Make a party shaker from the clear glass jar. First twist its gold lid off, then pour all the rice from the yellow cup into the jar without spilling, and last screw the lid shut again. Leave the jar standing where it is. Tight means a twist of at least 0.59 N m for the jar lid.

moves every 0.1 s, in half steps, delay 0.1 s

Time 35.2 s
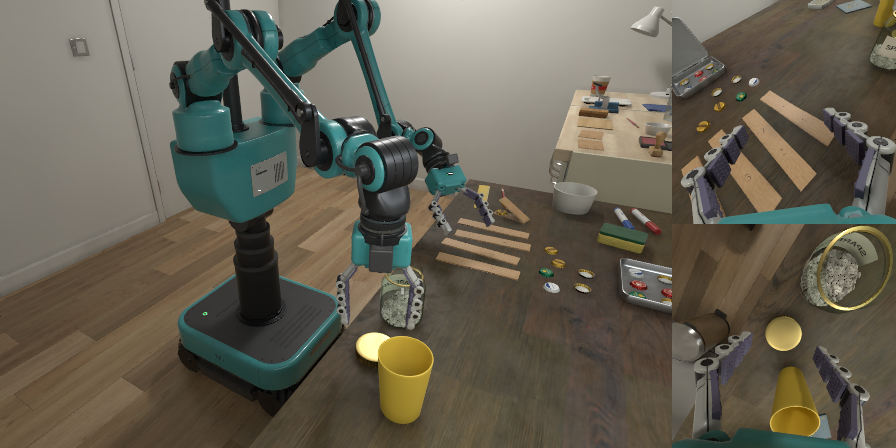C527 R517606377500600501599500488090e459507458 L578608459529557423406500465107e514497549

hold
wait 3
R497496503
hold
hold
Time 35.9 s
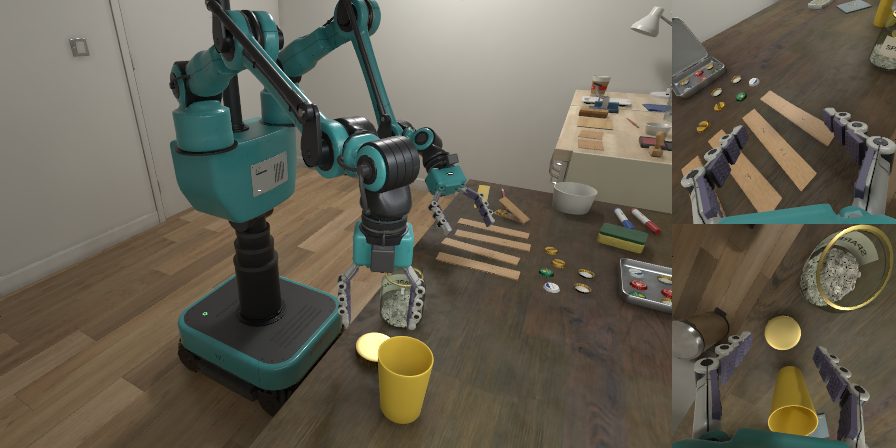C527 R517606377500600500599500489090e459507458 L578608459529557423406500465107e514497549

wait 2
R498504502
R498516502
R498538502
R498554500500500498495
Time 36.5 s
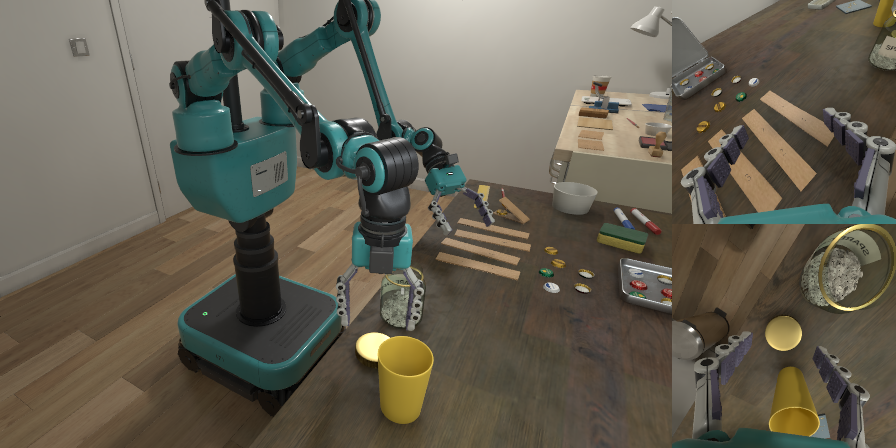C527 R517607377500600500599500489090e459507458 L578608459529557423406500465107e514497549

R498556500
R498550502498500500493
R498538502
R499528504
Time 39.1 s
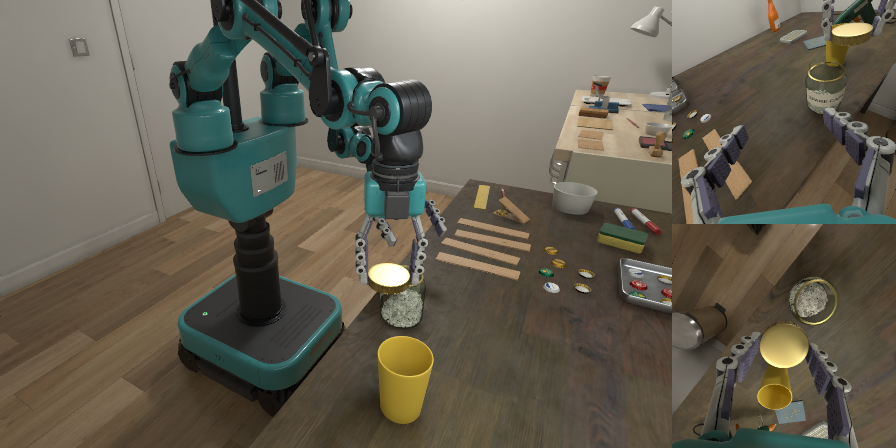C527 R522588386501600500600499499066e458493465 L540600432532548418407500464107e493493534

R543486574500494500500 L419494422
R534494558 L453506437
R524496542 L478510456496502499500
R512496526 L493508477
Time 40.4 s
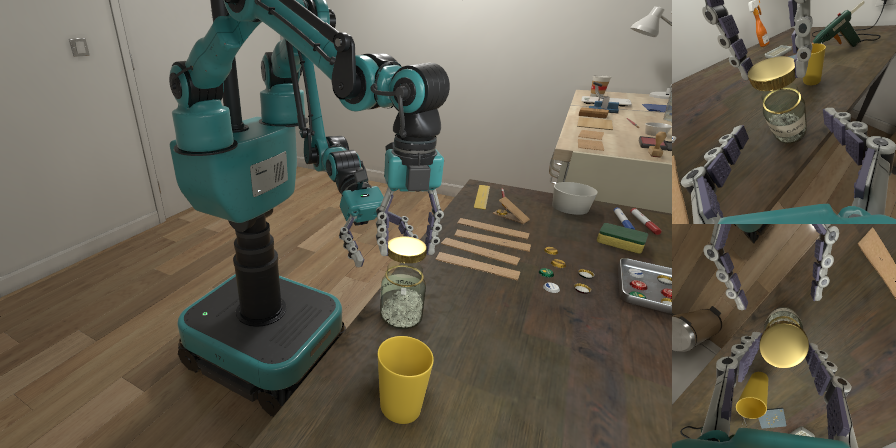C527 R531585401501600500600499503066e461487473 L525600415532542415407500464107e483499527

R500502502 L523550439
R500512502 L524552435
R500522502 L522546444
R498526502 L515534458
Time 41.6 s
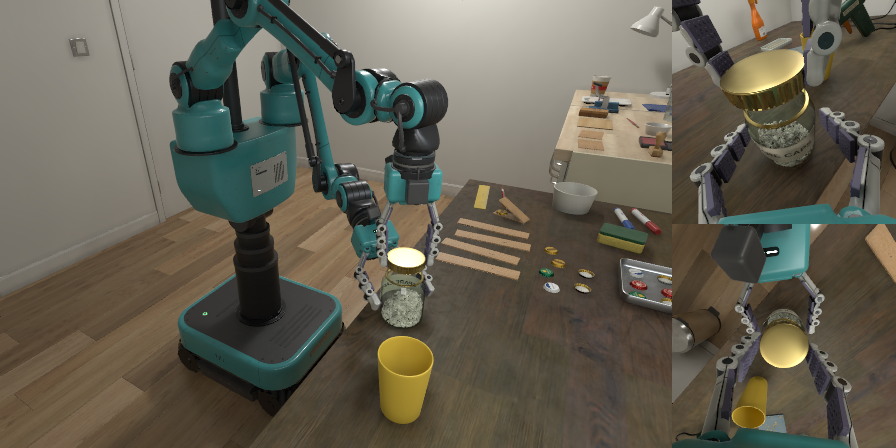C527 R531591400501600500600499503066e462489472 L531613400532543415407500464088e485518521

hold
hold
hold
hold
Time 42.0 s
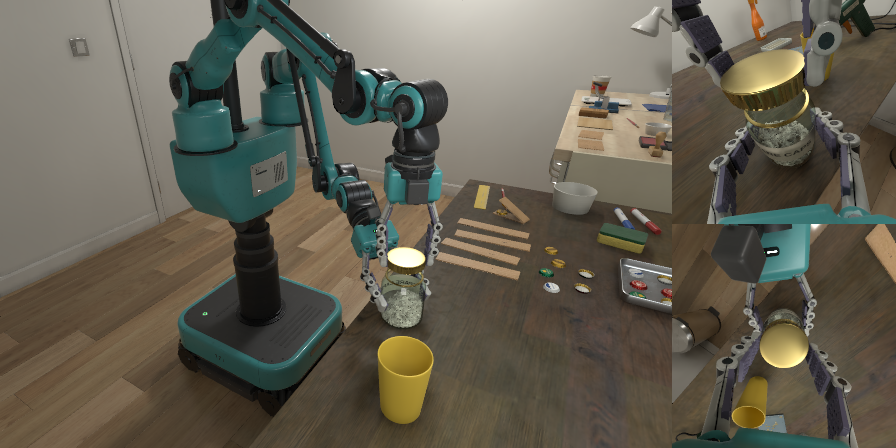C527 R531591400501600500600499503066e462489472 L531613400532543415407500464077e485518521

hold
hold
hold
hold
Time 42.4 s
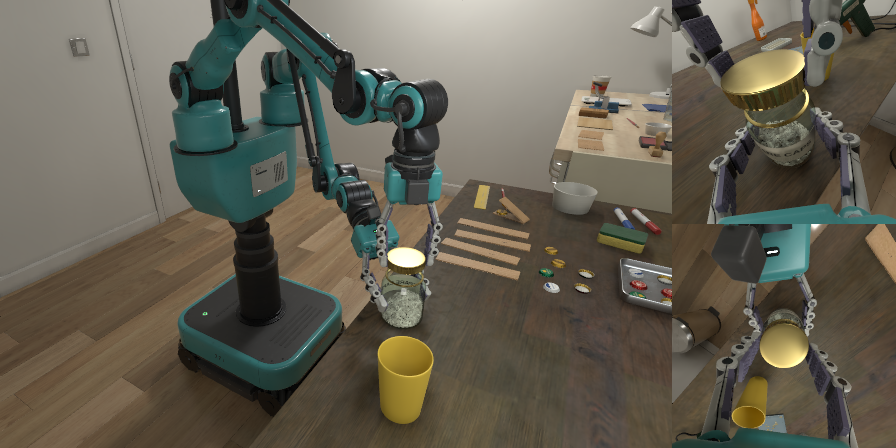C527 R531591400501600500600499503066e462489472 L531613400532542415407500465077e485518521

hold
R498498502
R498504500
R498508498
R500508498
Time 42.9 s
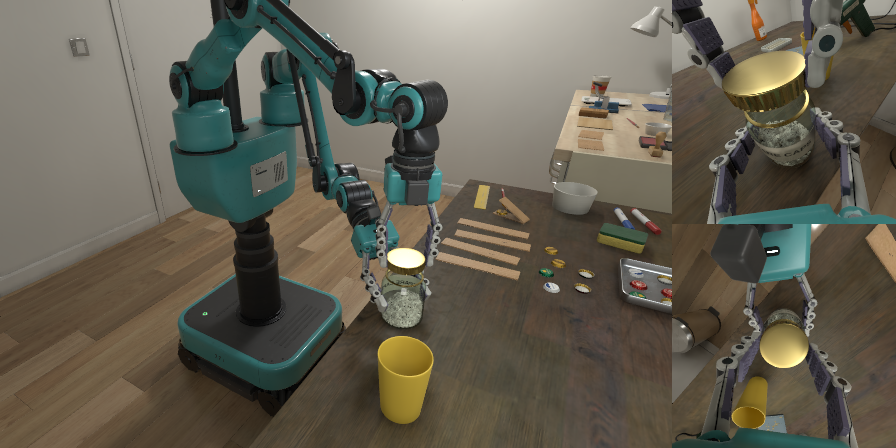C527 R531592400501600500600499503066e462489472 L531613400532542415407500465077e485518521

hold
R500500502
R499498504
R499498504
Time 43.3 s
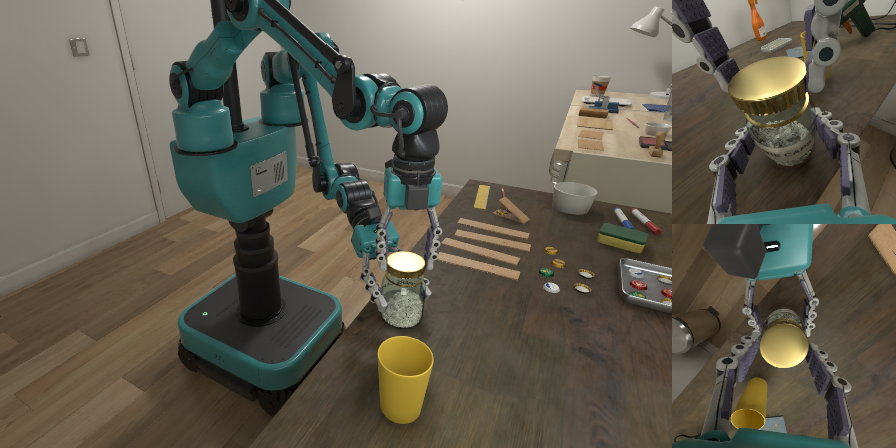C527 R531593400501600500600499503066e463490471 L531613400532542415407500465077e485518521

R497498505
R498498502
R498498500
R500500500
R500504502
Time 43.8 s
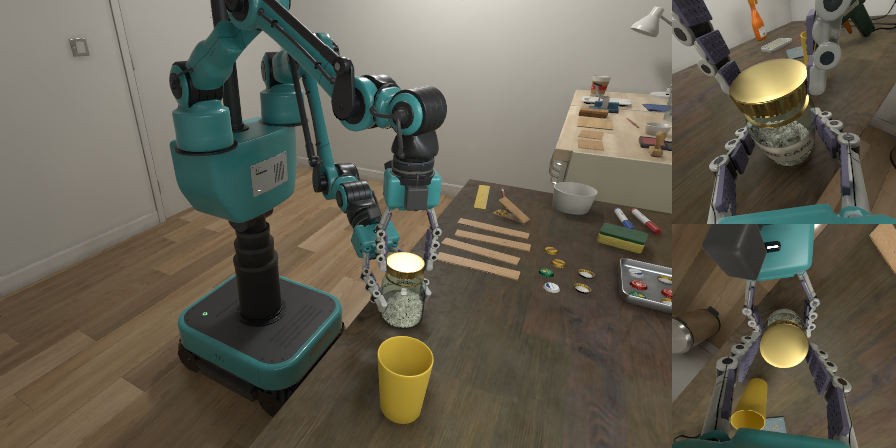C527 R531593400501600500600499503066e463490471 L531613400532542415407500464077e485518521

R500506502
R499508504
hold
hold
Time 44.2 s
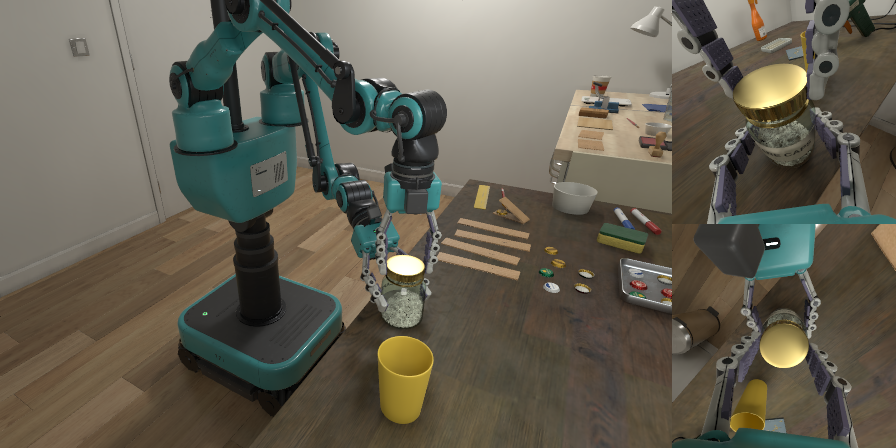C527 R531595400501600500600499503066e463491471 L531613400532542415407500465077e485518521

hold
R498498502500508500500
R498498502500518500500
R498498502500536500500
R498498502500554500500
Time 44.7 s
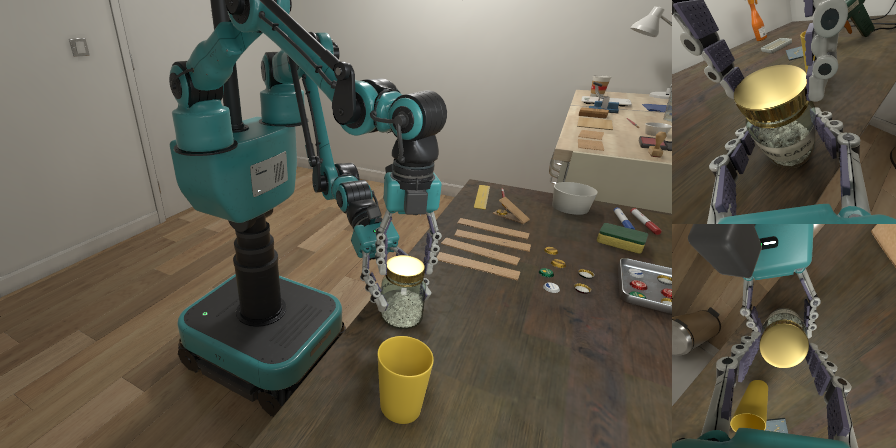C527 R531595400500600500600500501066e463491471 L531613400532542415406500465077e485518521

R498498502500580500500
R499500504500602500500
R501500504500620500500
R501500504500632500500
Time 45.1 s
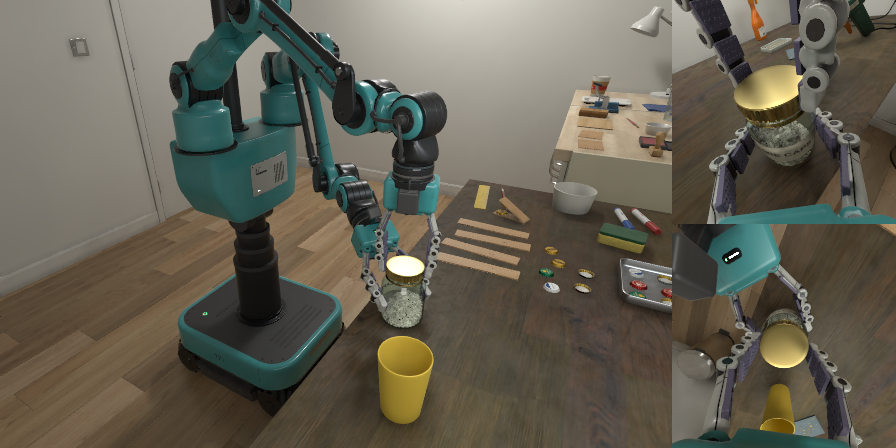C527 R531595400500600500596500471066e463491471 L531613400532543415406500465077e485518522

R501500504500638500500
R501498504500642500500
R501498504500642500500
R501498504500642500500
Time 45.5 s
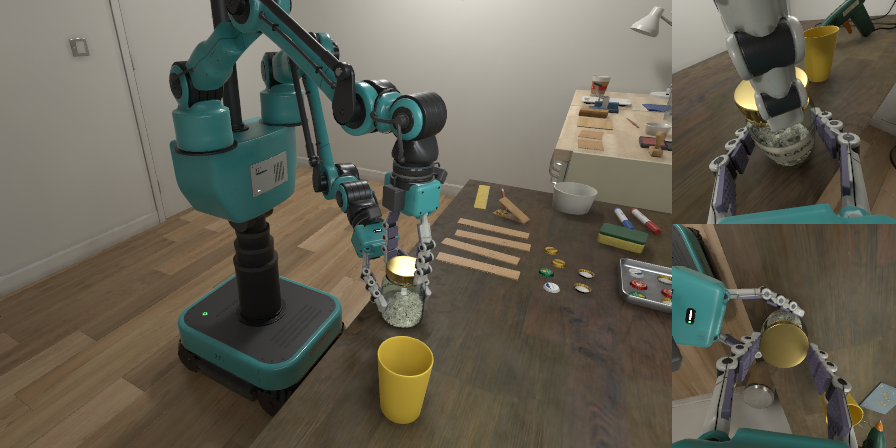C527 R531595400500600500545500411066e463491471 L531613400532543415406500465077e485518521

R501498504500642500500
R501498504500644500500
R501498504500644500500
R501498504500644500500
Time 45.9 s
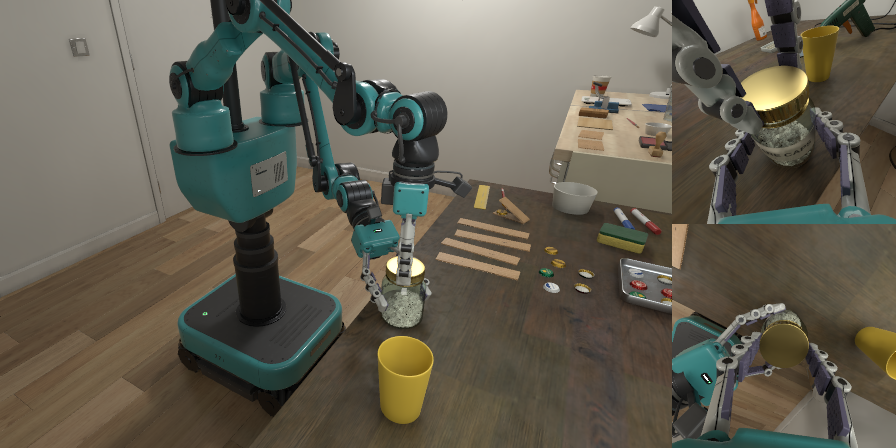C527 R531595400500600500470500405066e463491471 L531613400532543415406500465077e485518522

R501498504500642500500
R501498504500642500500
R501498504500642500500
R501498504500642500500
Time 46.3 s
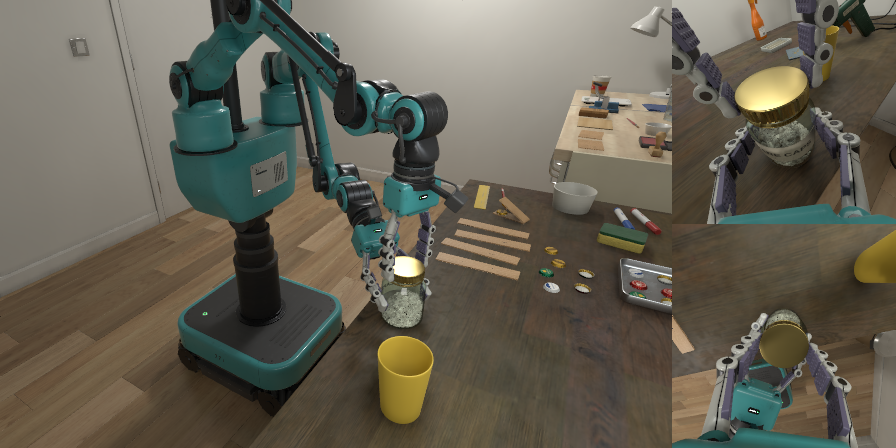C527 R531595400500600500416500445066e463491471 L531613400532543415406500465077e485518522

R501498504500642500500
R499498504500642500500
R498498502500638500500
R498498502500630500500
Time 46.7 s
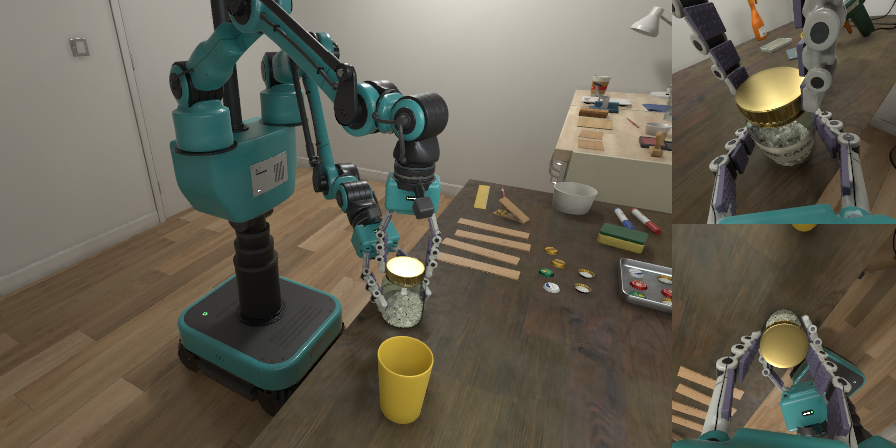C527 R531595400500600500404500529066e463492471 L531613400532542415406500465077e485518522

R498498502502612500500
R499498504502592500500
R499498504500576500500
R499498504500566500500
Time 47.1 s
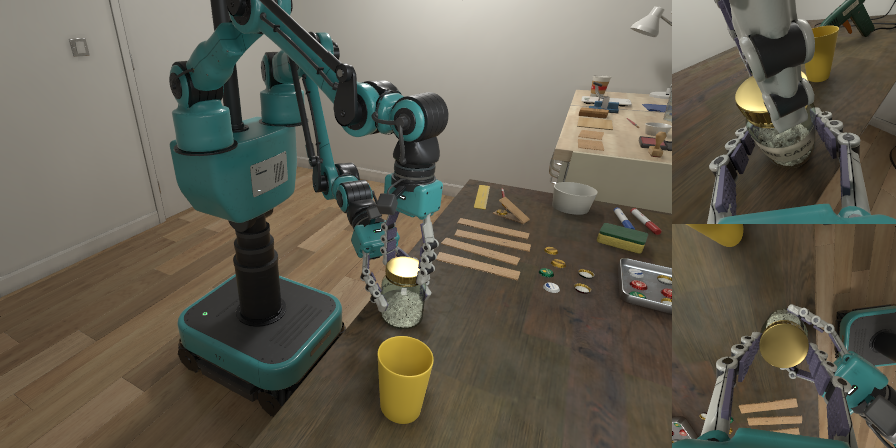C527 R531596400500600500441500581066e463492471 L531613400532543415406500465077e485517522

R499498504500562500500
R499498504502558500500
R499498504502552500500
R499498504502542500500
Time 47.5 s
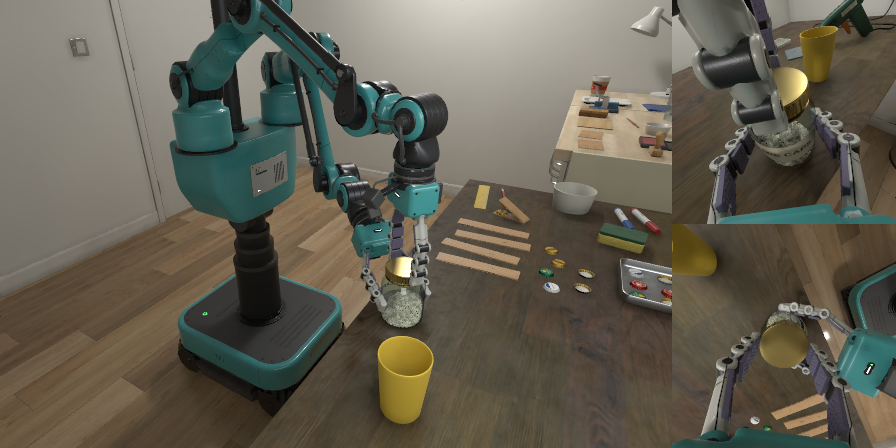C527 R531596400500600500471500596066e463492471 L531613400531542415406500466077e486518522

R499498504500528500500
R499498504500518500500
hold
hold
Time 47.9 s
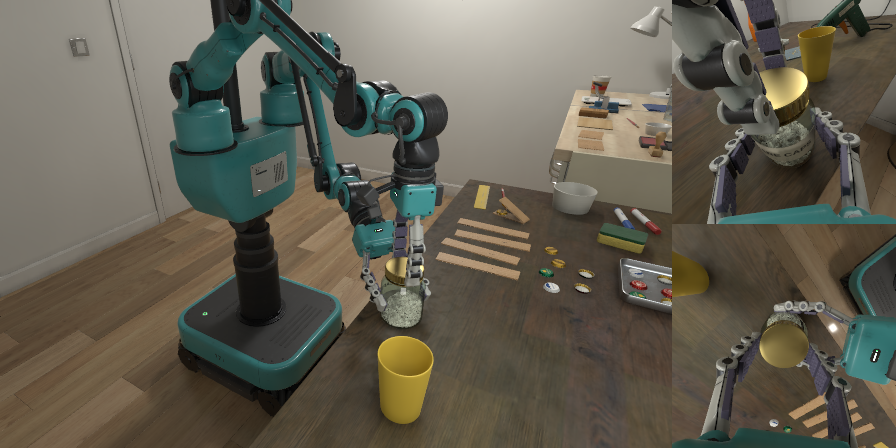C527 R531596400500600500486500599066e463492471 L531613400530542415406500467077e486517522

hold
hold
R498496502500500500500
hold
hold
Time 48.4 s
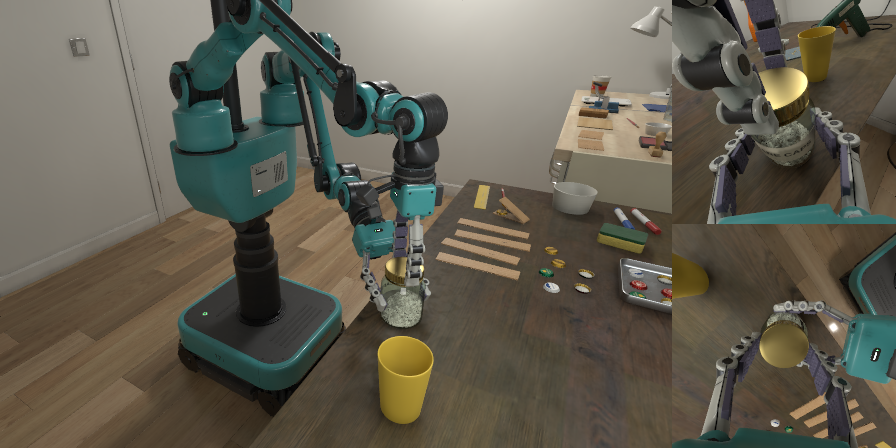C527 R531596400500600500487500599066e463492471 L531613400530542415406500467077e486518522

hold
R498496502500500500500
hold
hold
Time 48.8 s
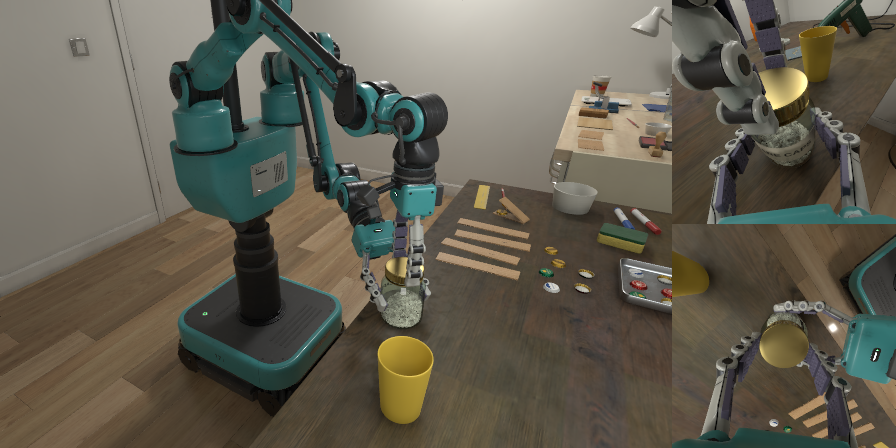C527 R531596400500600500486500599066e463492471 L531613400531542415406500466077e486517522

hold
R498496502500502500519
hold
hold
hold
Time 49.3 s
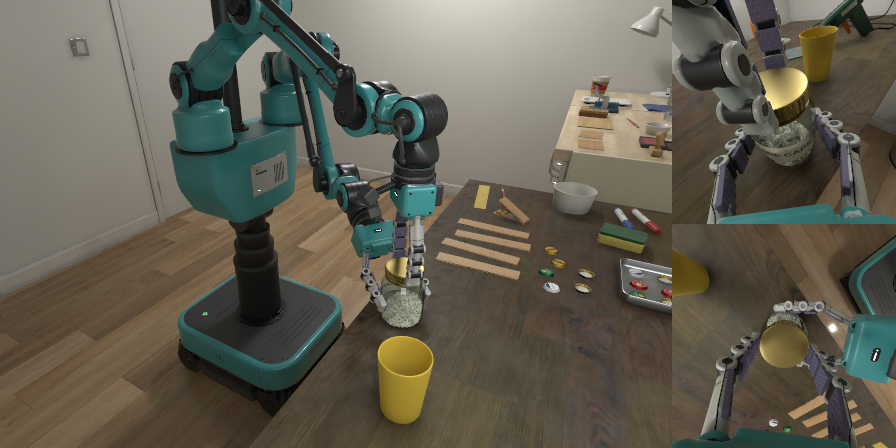C527 R531596400500600500486500599071e463492471 L531613400532543415406500465077e485517522

hold
hold
R501494504 L498496502500500500530
R501486504500504500500
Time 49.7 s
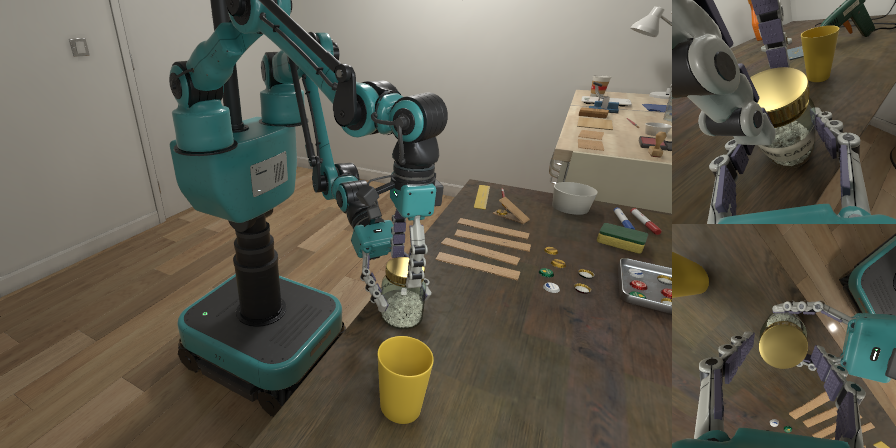C527 R531596400500600500486500599085e463492471 L531613400532543415407500464077e485518521

R499470504500508500500
R495444505
R485418505500504500514 L499494504
R463398508 L496488511
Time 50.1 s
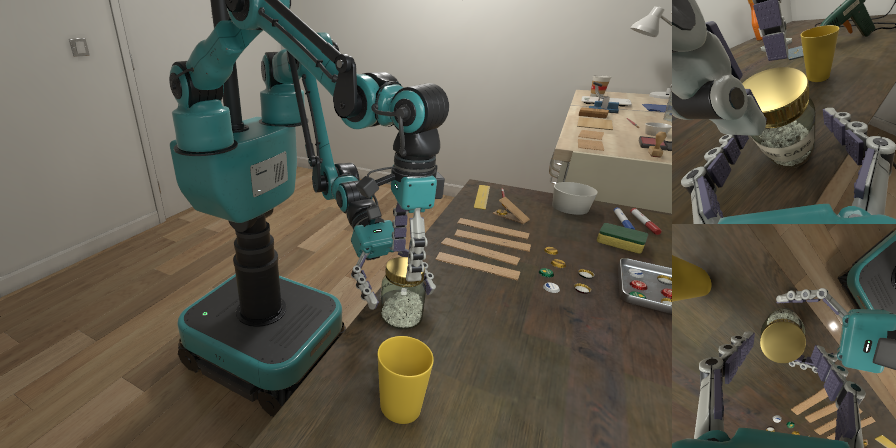C527 R531591400500600500489500599085e463490471 L531613400532543416407500464107e485517521

R439390510500500500528 L491478523
R425398513 L483460545
R425412513 L476442565
R441436511500500500503 L469420583
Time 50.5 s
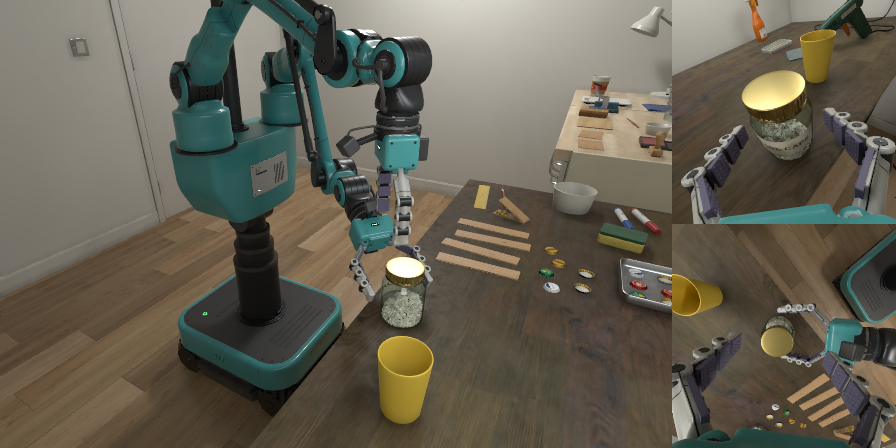C527 R522575401500600500490500599113e456479476 L530610404532543415407500464107e485514522

R459456509 L467404589500500500508
R477476507 L471396580
L476400565500500500510
L483418545
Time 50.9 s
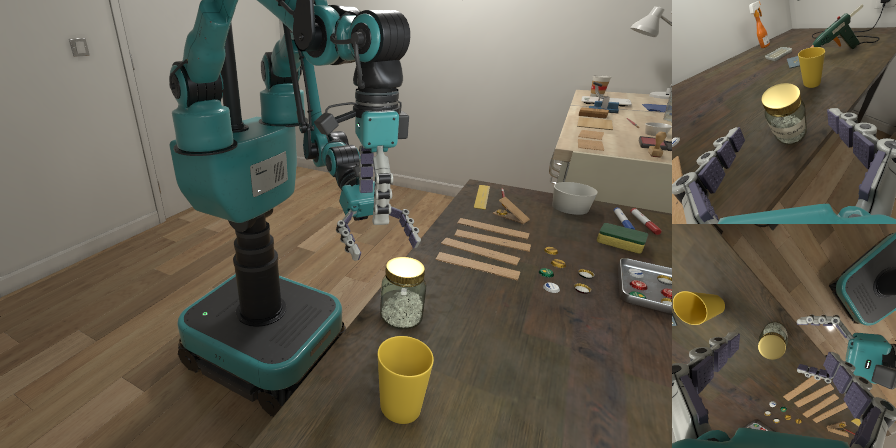C527 R516569403500600500490500599116e450472479 L525595417532543416407500464116e483497528

L490442529
L493466516
hold
hold
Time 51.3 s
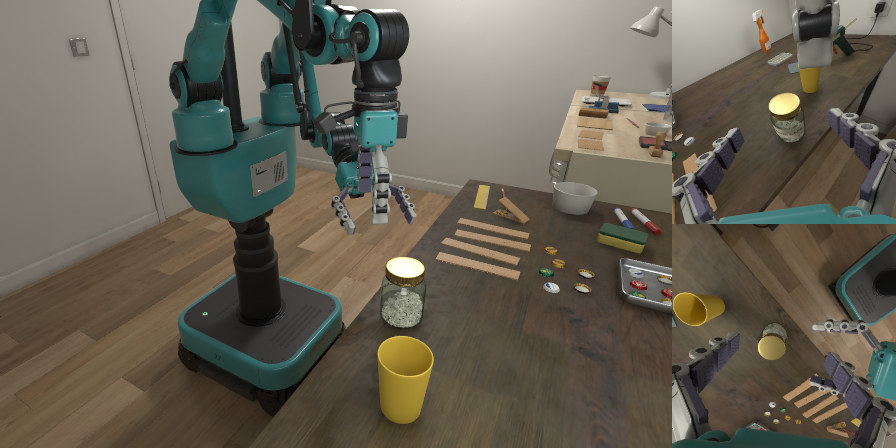C527 R515569403500600501490499599116e450472479 L523587421532543416407500464116e481486534

L498494502
hold
hold
hold
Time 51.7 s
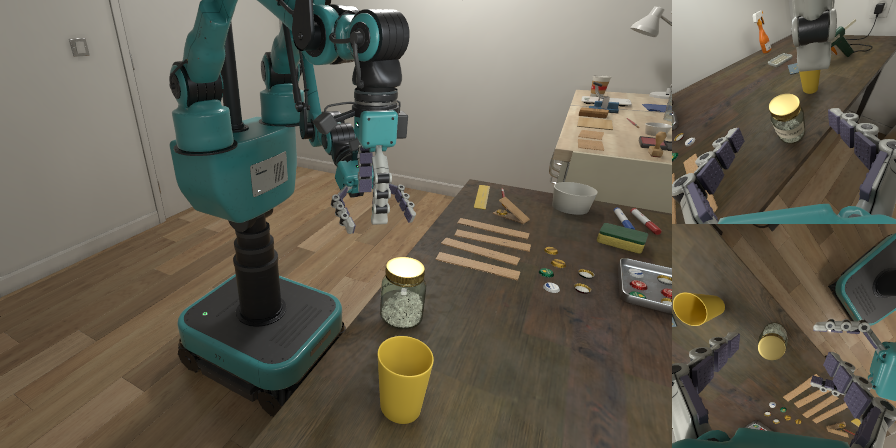C527 R515569403500600501490499599116e450472479 L523587421532543416407500464116e480486534

hold
hold
hold
hold
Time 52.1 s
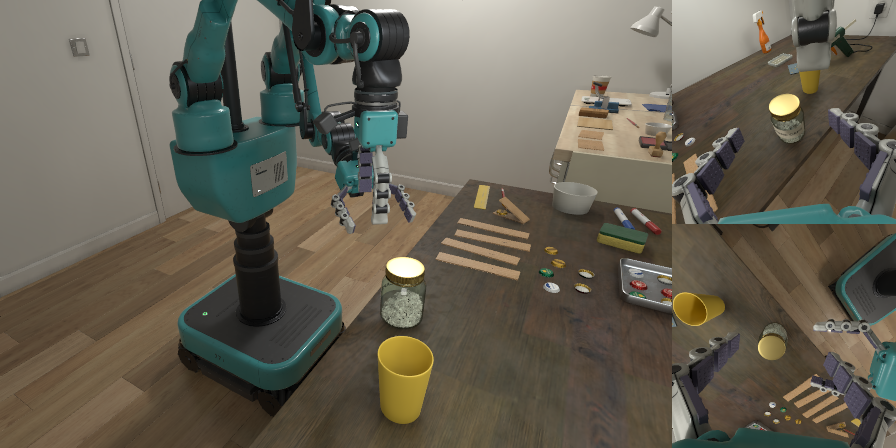C527 R515569403500600501490499599116e450472479 L523586421532543416407500464116e480486534

done
